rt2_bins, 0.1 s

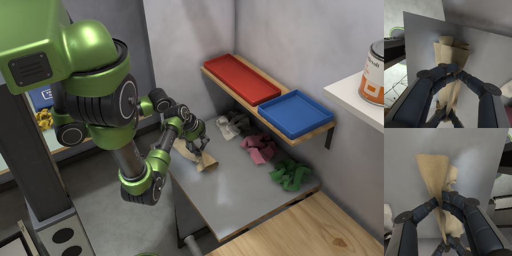R 449 77 960, -1 0 -100, -100 -6 1, 0, tips 0 -22 143, 12 -8 142, -12 -8 142. L 440 202 960, 0 0 -100, 99 10 0, 0, tips 0 21 142, 12 9 142, -12 9 142. Base. Camera -50 -884 1997, 35 68 -64, 86 -50 -7

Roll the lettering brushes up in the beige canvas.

0 128 128 128 128 128 128 255 128 129 128 128 127 127 128 127 127 128 128 128 128 128 128 255 128 128 128 128 128 128 128 128 128 128 128 128
